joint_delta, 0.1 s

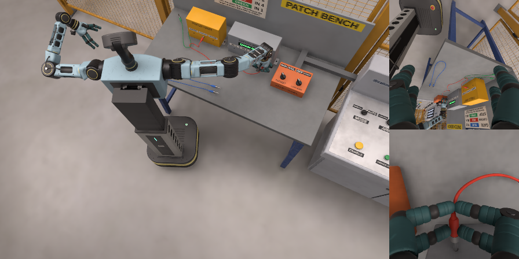R joints 49 93 -83 57 112 -62 -106, 281 -714 948, 2 0 -100, 43 90 1, 0, tips 19 -6 110, 19 8 110, -19 11 108, -19 -12 108. L joints -32 83 52 113 122 -97 -152, 364 331 1204, 2 -52 -85, 100 4 0, 112, tips 19 66 131, 19 -66 131, -19 -66 131, -19 66 131. Torso joints 814. Base. Camera -737 -539 2659, 32 13 -94, 6 -99 -12

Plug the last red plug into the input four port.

R511460516440483476488501t500504497i500494496m500497499r500502498 L500501499500500501500500t500500500i500500500m500500500r500500500 B500500500
